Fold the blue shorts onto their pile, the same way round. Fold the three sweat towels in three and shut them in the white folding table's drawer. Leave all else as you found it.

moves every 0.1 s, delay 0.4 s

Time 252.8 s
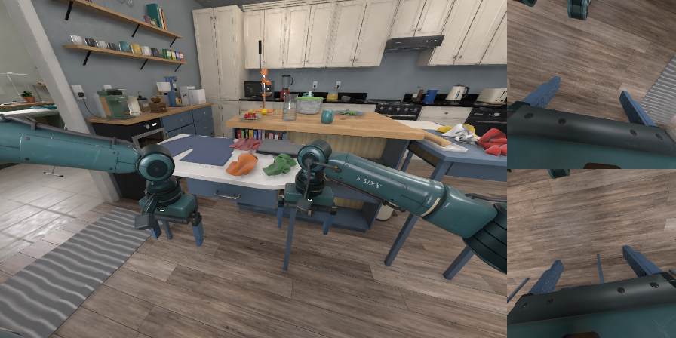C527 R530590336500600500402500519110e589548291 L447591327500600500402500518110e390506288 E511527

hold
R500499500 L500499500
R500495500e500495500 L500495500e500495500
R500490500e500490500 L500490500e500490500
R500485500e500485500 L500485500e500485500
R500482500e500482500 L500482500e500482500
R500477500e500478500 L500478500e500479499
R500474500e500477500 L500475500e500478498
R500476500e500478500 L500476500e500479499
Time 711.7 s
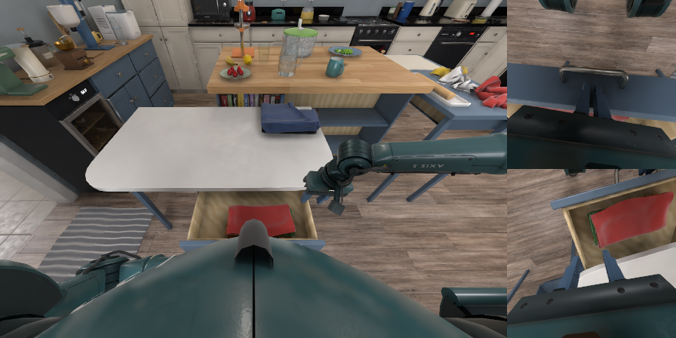C549 R542617319486598511401486500041e613535287 L496651293508594532401503516008e417606265 E500549

L500498529510499500500
L500498530511499500500
L500498530511499500500
L500498529510499500500
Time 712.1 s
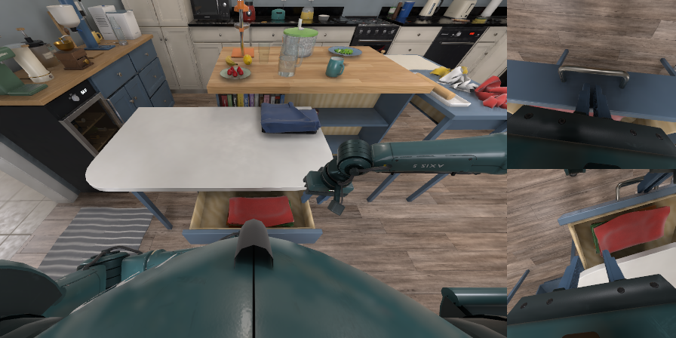C549 R542617319486598510401486500041e613535287 L496651301507591542401501515008e417605267 E500549

L500498528510499500500
L500498528510499500500e502497509
L500499528510500500500
L500499526509500500500
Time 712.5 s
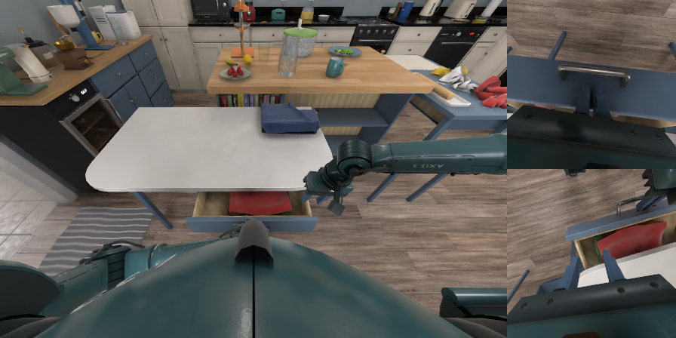C549 R542617319486598510401486500041e613535287 L496651313507584554401499514008e418604270 E500549

L500499524507499500500
L500499522505499500500
L500499520
L500499519
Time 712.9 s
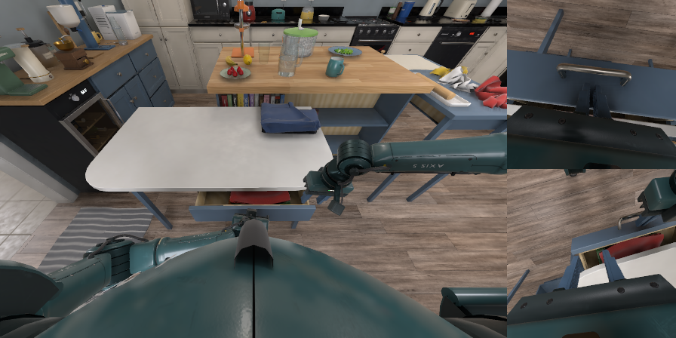C549 R542617319486598510401486500041e613535286 L496651324506576565401497512008e419602273 E500549

L500499518
L500499516e502494509
L500499513
L500499511
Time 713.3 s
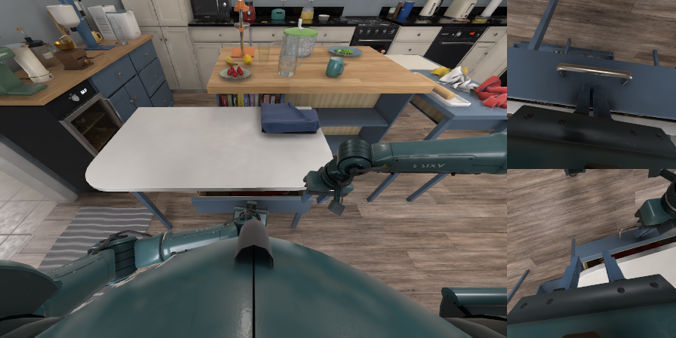C549 R542617319486598510401486500041e613535287 L496651333505571570401496511008e421602275 E500549

L500500509
L500500508
L500500507
L500500506
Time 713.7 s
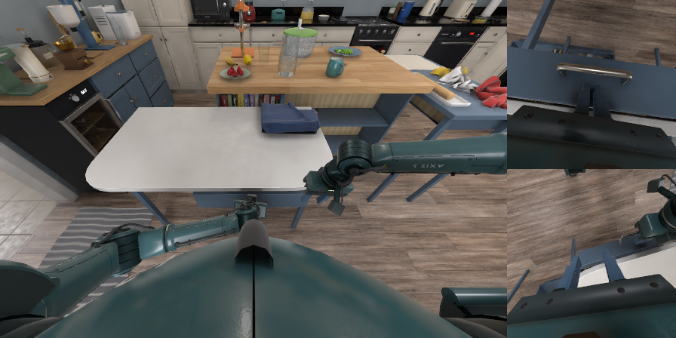C549 R542617319486598510401486500041e613535286 L495651341505571570401496511008e422600278 E500549

L500500504
L500500503
hold
hold
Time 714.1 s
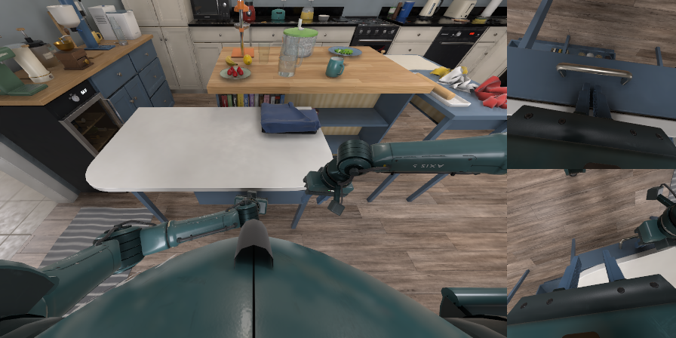C549 R542617319486598510401486500041e613535287 L495651344505571570401496511008e423599279 E500549

hold
L500500501
L500500502
L500500503
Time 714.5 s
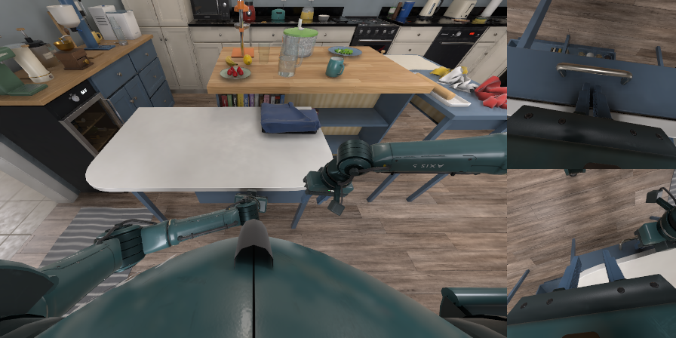C549 R542617319486598510401486500041e613535287 L495651345505571570401496511008e423599280 E500549

L500500503
L500500504
hold
L500500505
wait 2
R500499501500500500540 L500498498501501500522
R501498502501500499540 L499497490500501500500
R501497502501500499540 L497497479
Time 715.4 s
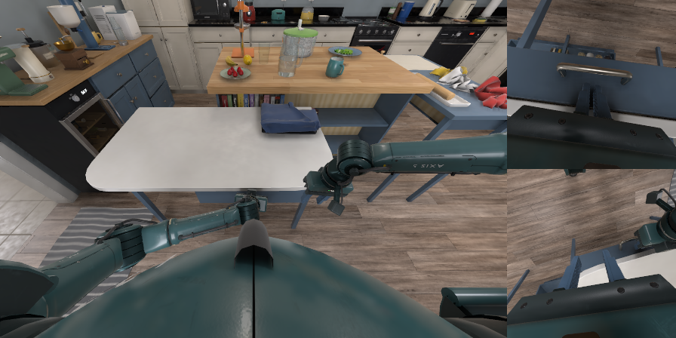C549 R542617320486598511401486500041e613535287 L496651345505571570401496511008e423599280 E500549

R500496501502500499540 L497496471498500500500e489503492
R501495502502500499540 L495494468497500500500e487501492
R501495502502500499532 L492491469496501500530
R501495502502500500500 L488488472494501500500
R501495502502500500500 L484485476492500500500
